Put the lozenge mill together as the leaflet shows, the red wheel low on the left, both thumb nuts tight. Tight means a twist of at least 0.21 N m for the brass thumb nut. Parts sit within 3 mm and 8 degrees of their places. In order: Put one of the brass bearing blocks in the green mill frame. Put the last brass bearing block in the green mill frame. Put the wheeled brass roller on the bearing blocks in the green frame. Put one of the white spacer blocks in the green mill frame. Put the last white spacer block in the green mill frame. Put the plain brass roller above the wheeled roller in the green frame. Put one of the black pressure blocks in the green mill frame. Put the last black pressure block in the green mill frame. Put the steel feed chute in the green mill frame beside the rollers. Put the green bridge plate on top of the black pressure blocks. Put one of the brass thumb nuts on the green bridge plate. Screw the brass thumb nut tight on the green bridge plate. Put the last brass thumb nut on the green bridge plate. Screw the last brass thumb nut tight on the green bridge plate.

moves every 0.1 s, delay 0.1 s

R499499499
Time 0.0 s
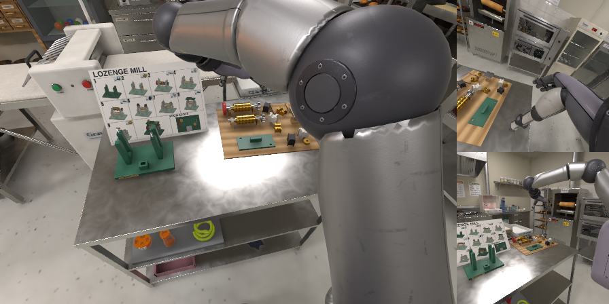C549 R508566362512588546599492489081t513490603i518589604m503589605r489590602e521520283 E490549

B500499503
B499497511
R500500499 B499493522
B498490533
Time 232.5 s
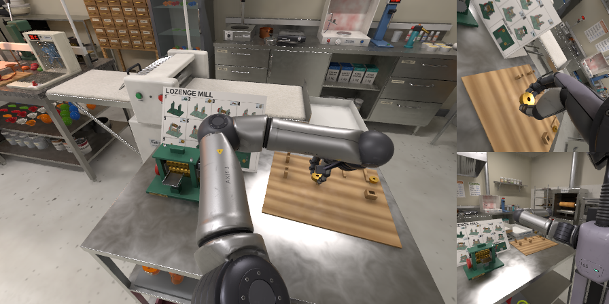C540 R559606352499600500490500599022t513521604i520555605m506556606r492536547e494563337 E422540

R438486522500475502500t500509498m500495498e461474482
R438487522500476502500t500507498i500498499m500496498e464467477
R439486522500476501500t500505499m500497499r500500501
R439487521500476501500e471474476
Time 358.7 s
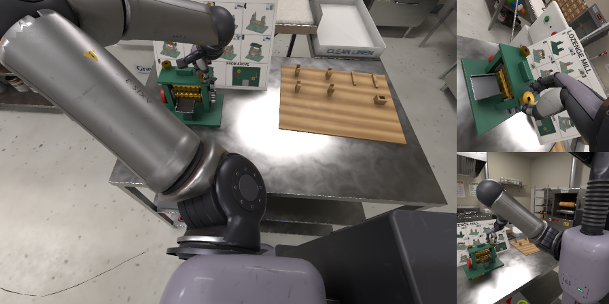C560 R481602372502600499462502593023t513522604i520557605m505557605r491536547e450527301 E414560

R500500499500560500500t501514496i498492498m500495498
R501500499501560500500t502515496m500493498e463545474
R501500500501559500500
R501500500501560499500t502516495i499490497m500492497e470567494
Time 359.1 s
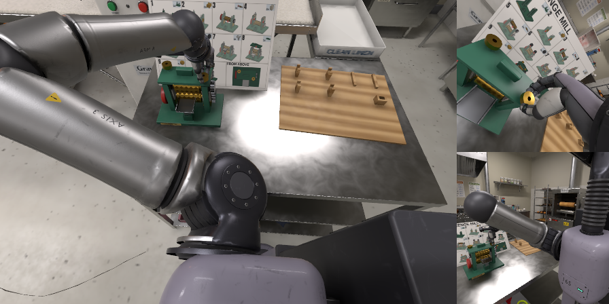C560 R481602372500600497528503596022t513522604i519557605m505557605r491536547e439537291 E414560

R501500500501563499500
R502500499501566499500m500493498e487566515
R502500499501568499500t502517495
R502500499501570499500t503518495m500493498e507538536
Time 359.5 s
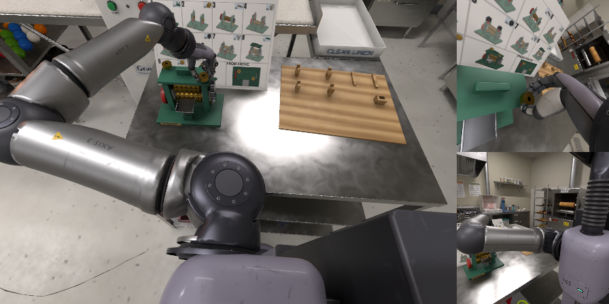C560 R481602372499600498584502554022t512522604i520556605m506557605r491536547e430558291 E414560

R502500499501570499500
R502500499501570499500t503517495e521515549
R502500499500570499500i498492498e526501549
R502500499500564499500t503516495m499494498e528484544
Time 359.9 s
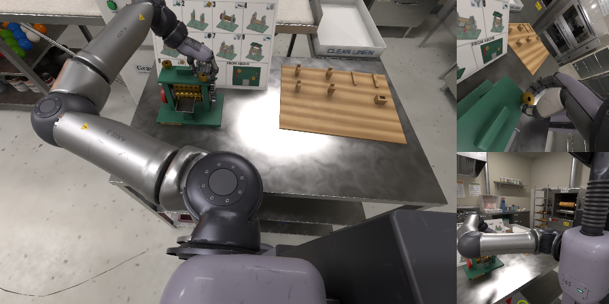C560 R482602372500600500597500477022t512522604i520556605m506557605r491536547e434568304 E414560

R501500499500549500500e525474534
R501500498500532501500i499493498m500494498e518475520
R501500498500517501500t503517495i499492498
Re507487506
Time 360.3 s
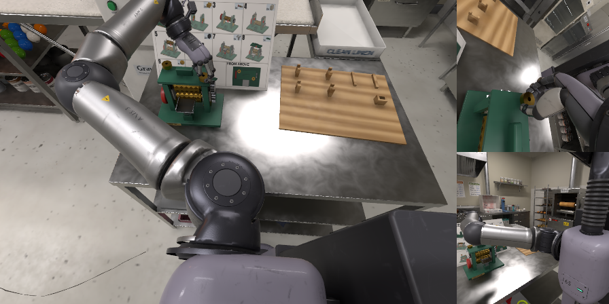C560 R482602372501600501572499431022t512521604i519556605m505557605r491536547e441563315 E414560

hold
hold
R501500499
hold
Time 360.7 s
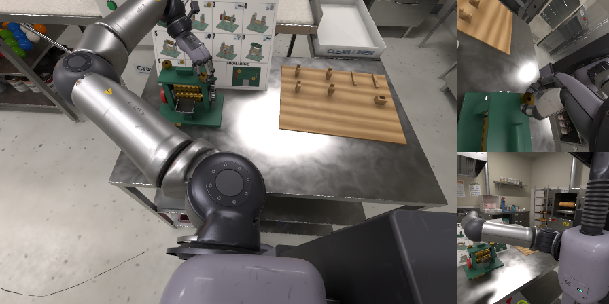C560 R482602372502600500569499428022t512521604i519556605m506557605r491536547e443559316 E414560

hold
Rt502510498i500495499m500496499
Rt500502500i500499500m500499500
Rt500499500i500501500m500501500
Rt500498500i499503500m500503500
Rt500497500i500504500m500504500
R500500499500500501500t500495500i500506500m500506500r500499501
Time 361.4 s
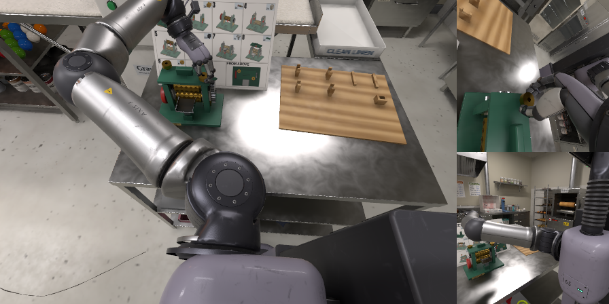C560 R482602372501600500569499428026t512519604i519557605m505558605r491536547e443559316 E414560

Rt501496500i500505500r500499504
Rt501498500r500498505
Ri500502500r500498506
Rr500499504
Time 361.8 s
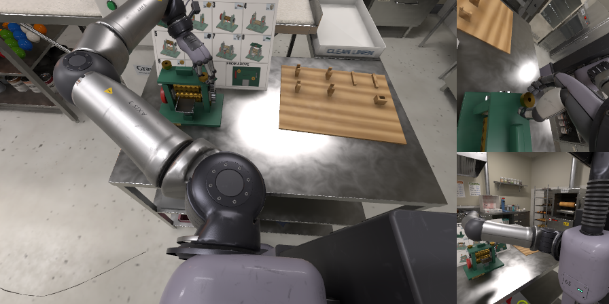C560 R482602372500600500569500428036t512515604i519563605m506564605r491535550e443559316 E414560

R500499499500492500500r500500503
R500499499500472500500
R500499499500452500500i501500500
R499499498500439500500e475491456
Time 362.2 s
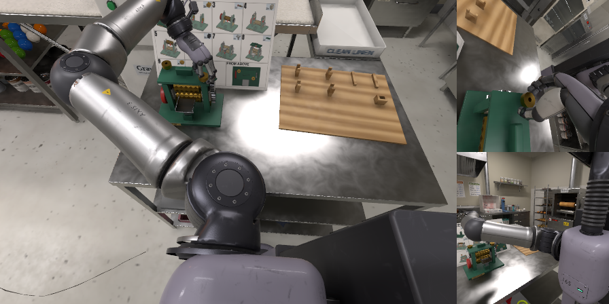C560 R482602372500600500576500435037t513515604i519564605m506564605r491534555e441559314 E414560

R500499498500434500500
R500499499500433500500e483480451
R501498499501432499500
R500498499501432499500
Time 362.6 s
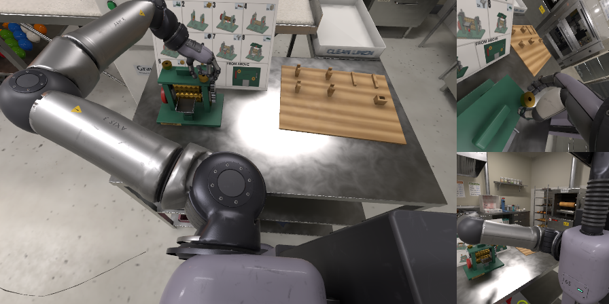C560 R482602373499600500600501502037t513515604i520564605m505564605r491534555e434554300 E414560

R501498498501433499500
R501498498501437499500
R501498498502441500500e566413499
R501498499502444500500e590416510
